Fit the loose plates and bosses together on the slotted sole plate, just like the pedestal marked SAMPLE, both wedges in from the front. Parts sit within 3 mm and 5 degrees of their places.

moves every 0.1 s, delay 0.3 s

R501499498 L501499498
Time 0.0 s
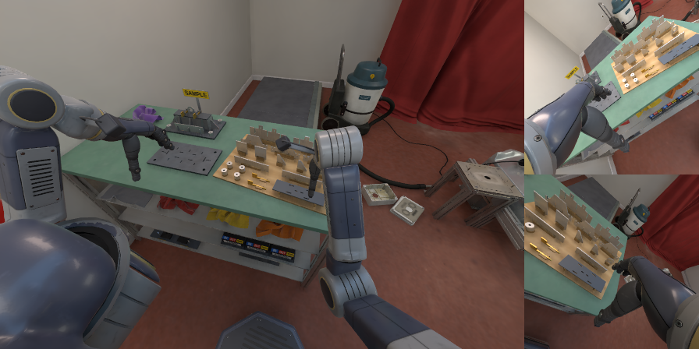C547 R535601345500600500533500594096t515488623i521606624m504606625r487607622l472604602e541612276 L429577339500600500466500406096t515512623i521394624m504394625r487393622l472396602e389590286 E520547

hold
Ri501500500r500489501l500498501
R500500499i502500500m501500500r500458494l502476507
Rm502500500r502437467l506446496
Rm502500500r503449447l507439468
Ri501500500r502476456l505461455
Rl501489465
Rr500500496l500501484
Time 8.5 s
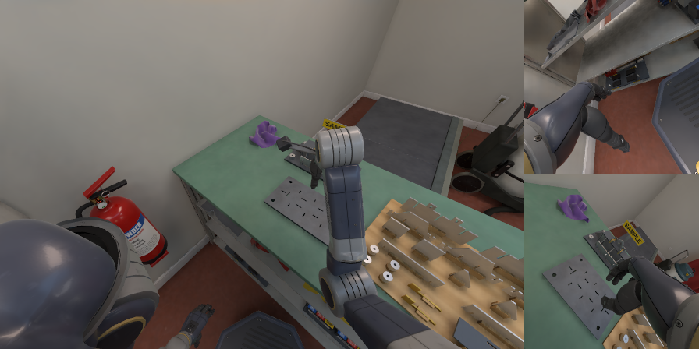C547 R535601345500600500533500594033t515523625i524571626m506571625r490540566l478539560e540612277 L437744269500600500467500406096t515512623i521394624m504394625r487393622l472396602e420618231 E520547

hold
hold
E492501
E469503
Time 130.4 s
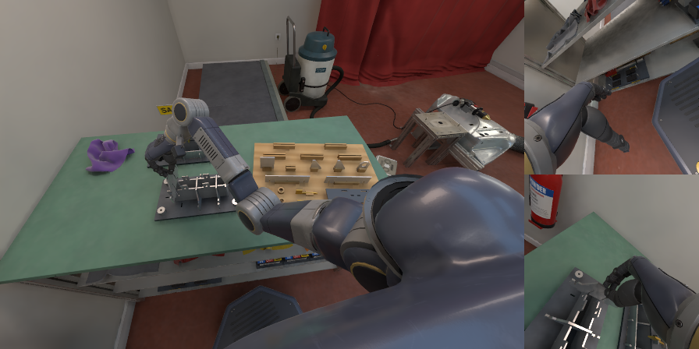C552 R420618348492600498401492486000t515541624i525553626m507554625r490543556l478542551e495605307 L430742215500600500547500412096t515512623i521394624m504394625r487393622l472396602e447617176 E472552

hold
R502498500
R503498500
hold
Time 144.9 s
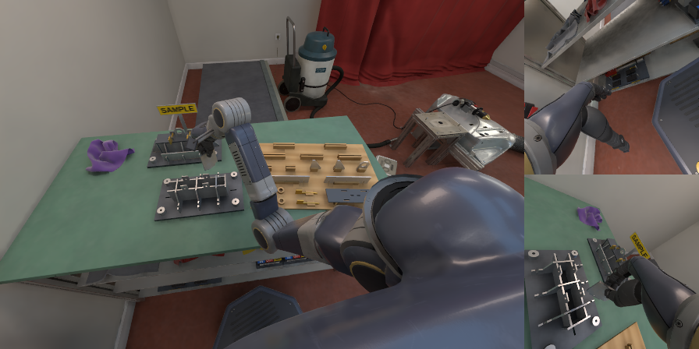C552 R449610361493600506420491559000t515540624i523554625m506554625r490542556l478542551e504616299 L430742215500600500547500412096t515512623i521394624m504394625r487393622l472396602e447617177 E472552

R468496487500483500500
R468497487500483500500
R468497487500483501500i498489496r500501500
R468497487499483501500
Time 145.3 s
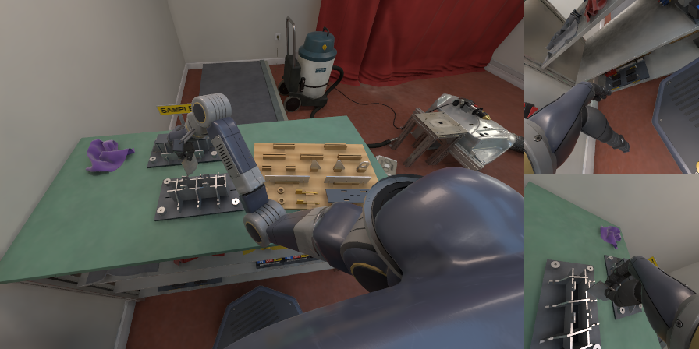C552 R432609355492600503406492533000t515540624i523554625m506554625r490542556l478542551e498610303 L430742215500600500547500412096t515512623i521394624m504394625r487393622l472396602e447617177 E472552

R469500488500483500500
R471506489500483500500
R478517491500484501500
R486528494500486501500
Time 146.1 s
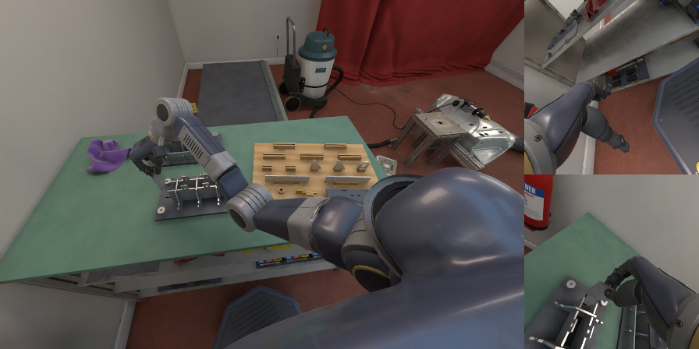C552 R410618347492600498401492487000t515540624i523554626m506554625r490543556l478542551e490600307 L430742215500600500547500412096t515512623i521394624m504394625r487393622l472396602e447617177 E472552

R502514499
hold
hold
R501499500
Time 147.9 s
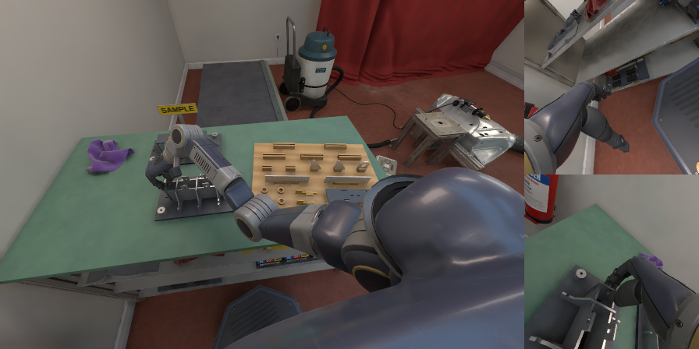C552 R411636347491600498401491486000t515540624i523554626m506554625r490543556l478542551e494606303 L430742215500600500547500412096t515512623i521394624m504394625r487393622l472396602e447617177 E472552

R501500500
hold
hold
hold
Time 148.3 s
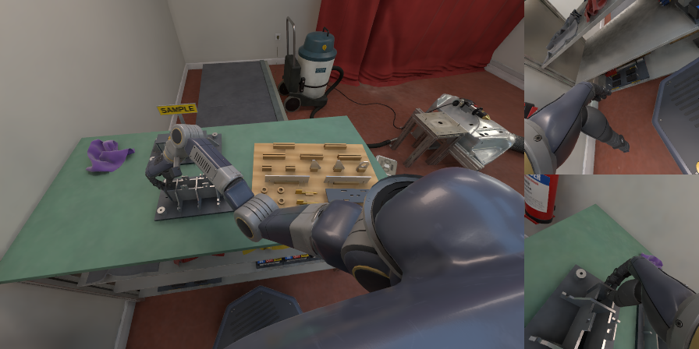C552 R411636347491600498401491486000t515540624i523554626m506553625r490543556l478542551e494606303 L430742215500600500547500412096t515512623i521394624m504394625r487393622l472396602e447617177 E472552

R501495499
R500490499
R499491499
hold
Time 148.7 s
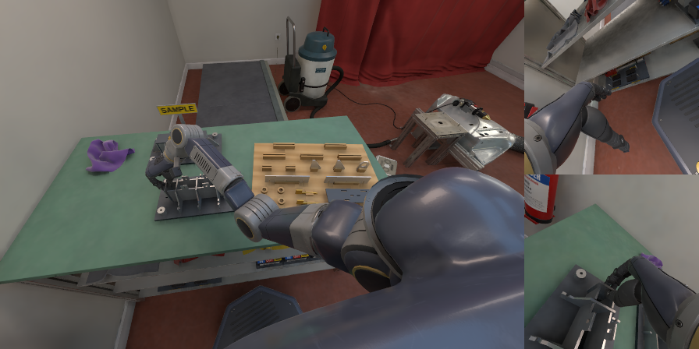C552 R411636347491600498401491486000t515540624i523554626m506553625r490543556l478542551e494606303 L430742215500600500547500412096t515512623i521394624m504394625r487393622l472396602e447617177 E472552

hold
hold
hold
hold
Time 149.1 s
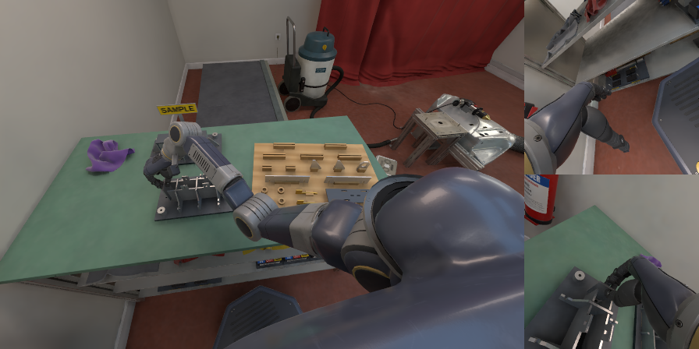C552 R411634347491600498401491486000t515540624i523554626m506553625r490543556l478542551e493606304 L430742215500600500547500412096t515512623i521394624m504394625r487393622l472396602e447617177 E472552

R502498500
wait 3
R502499500
R503500500499499500500
R503501500
R502503500499500500500
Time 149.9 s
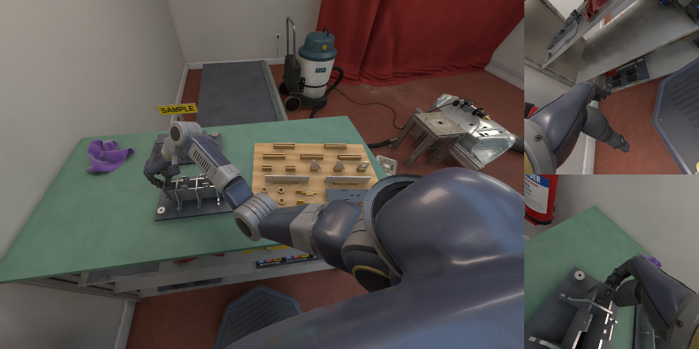C552 R411633347491600498401491486000t515540624i523554626m506553625r490543556l478542551e493606304 L430742215500600500547500412096t515512623i521394624m504394625r487393622l472396602e447617177 E472552

R502504500
R502504500
R502505499
R501505499
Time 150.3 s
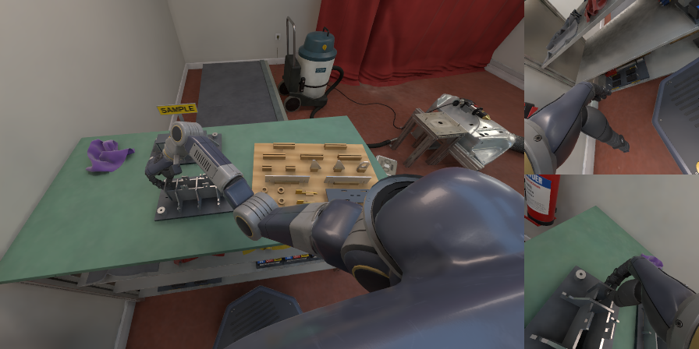C552 R412635347491600496402491485000t515540624i523554626m506553625r490543556l478542551e494606304 L430742215500600500547500412096t515512623i521394624m504394625r487393622l472396602e447617177 E472552

R501504499
R501504499
hold
hold
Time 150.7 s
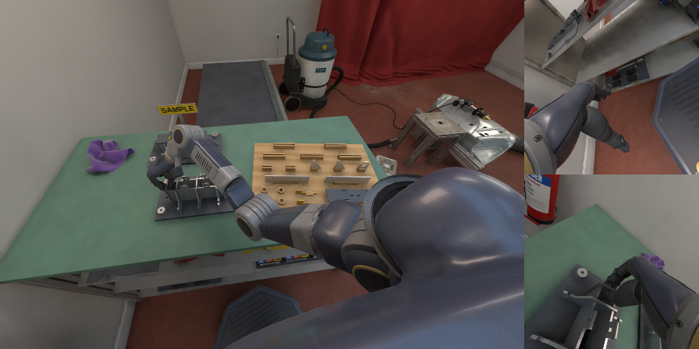C552 R412637347491600496401491485000t515540624i523554626m506553625r490543556l478542551e494606304 L430742215500600500547500412096t515512623i521394624m504394625r487393622l472396602e447617177 E472552

Rt502517493i499492497m499492496
R501501500t501507498i500497499m500497499
Rt500499500i500501500m500501500
Rt500498500i499502500m500502500
Rt500497500i500503500m500503500
Rt500496500i500504500m500504500
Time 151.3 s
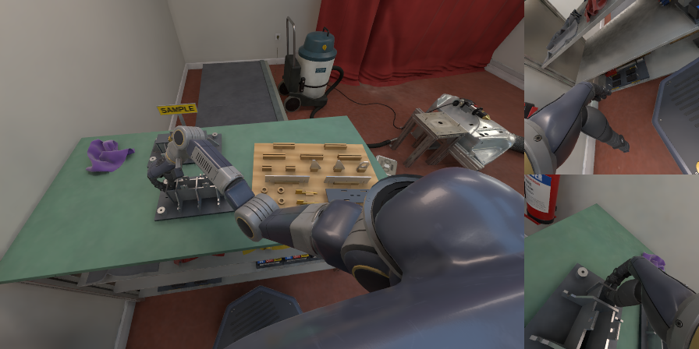C552 R411638347491600496402491485000t515539624i524554626m507554625r490543556l478542551e494607304 L430742215500600500547500412096t515512623i521394624m504394625r487393622l472396602e447617177 E472552

Rt500494500i500506500m500505500r500499504l500499501
Rt500496500m500504500l501498505
Rr500497504l500499504
Rr500499505l500499503
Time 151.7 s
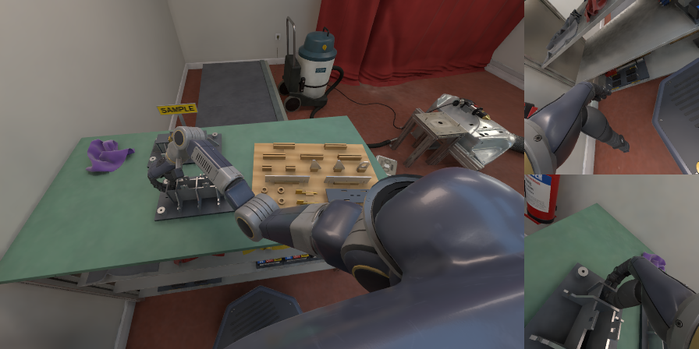C552 R412639347491600496401491485009t515534624i524559626m506559625r490542557l478542551e494607304 L430742215500600500547500412096t515512623i521394624m504394625r487393622l472396602e447617177 E472552

R501497499r500499505l501498503
R501484499l501498503
R501469499r500500502
R501460499r500500501l500500502
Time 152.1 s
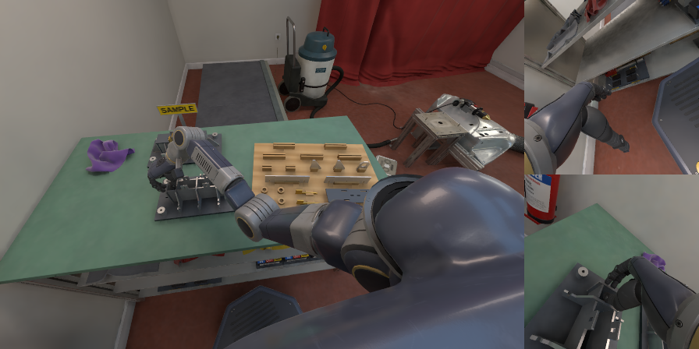C552 R412638347491600496401491485014t515532624i523562626m507561625r490540563l478539556e494607304 L430742215500600500547500412096t515512623i521394624m504394625r487393622l472396602e447617177 E472552

R501460499r500500501
R501473500l500501501
hold
hold
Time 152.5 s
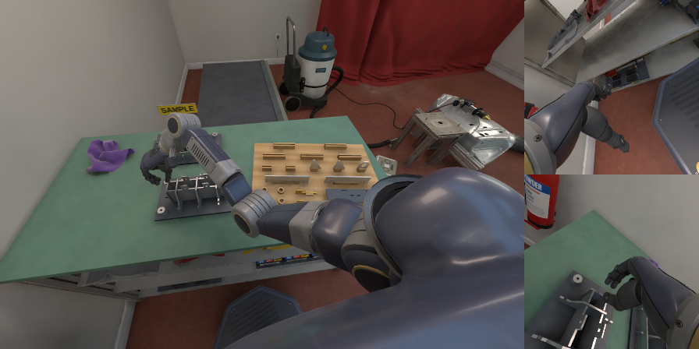C552 R411623347491600496402491485014t515532624i523562626m507561625r490540566l479538559e491603306 L430742215500600500547500412096t515512623i521394624m504394625r487393622l472396602e447617177 E472552

hold
hold
B498496501
B494488504
B490478507
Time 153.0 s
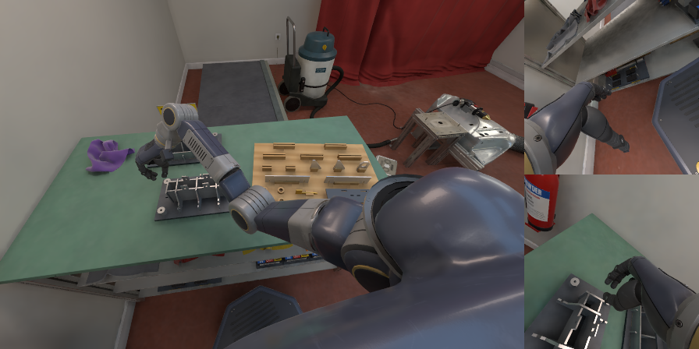C552 R411620347491600496401491485014t515532624i523562626m507561625r490540566l478539559e491602306 L430742215500600500547500412096t515512623i521394624m504394625r487393622l472396602e447617177 E472552

B486469509
B482461511
B479454513
B477449514
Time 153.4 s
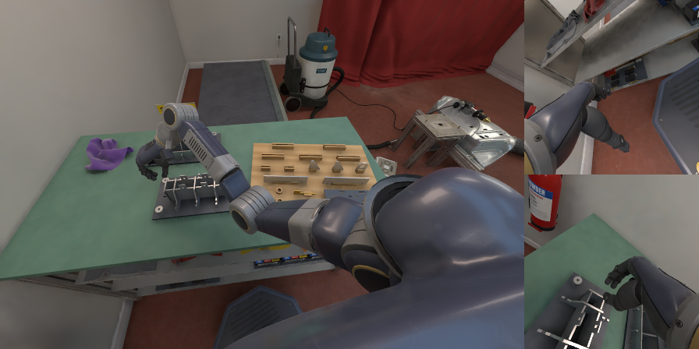C552 R412621347492600496401491485014t515532624i523562626m507561625r490540566l478539559e493602306 L431743215501600500547500412096t515512623i521394624m504394625r487393622l472396602e449617177 E472552

B475445516
B473442517
B473440517
B473440517
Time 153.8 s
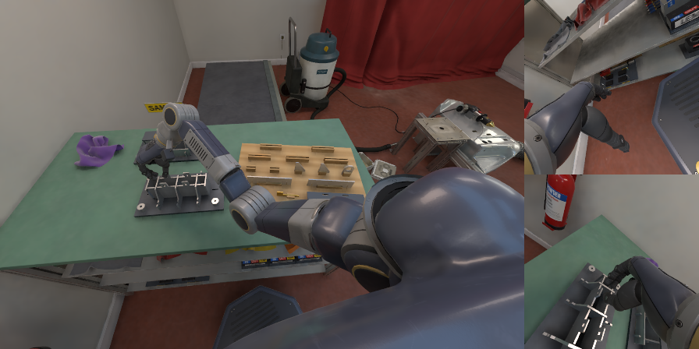C552 R412621347491600496401491485014t515532624i523562626m507561625r490540566l478539559e494602307 L430742215500600500547500412096t515512623i521394624m504394625r487393622l472396602e451617176 E472552

B474442517
B475446516
B477450515
B480456513
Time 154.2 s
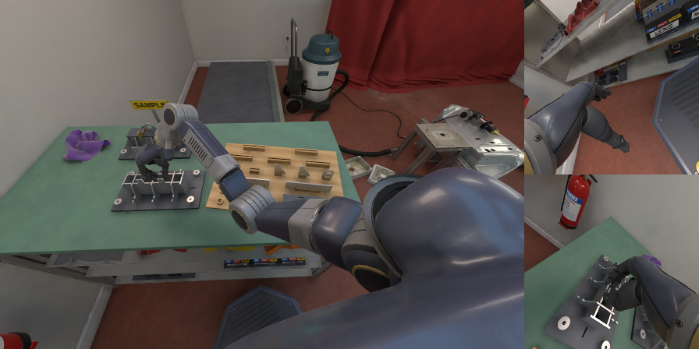C552 R411620347491600496401491485014t515532624i523562626m507561625r490540566l478539559e491602307 L430742215500600500547500412096t515512623i521394624m504394625r487393622l472396602e447617177 E472552

B483463511
B487471508
B491480506
B495489503
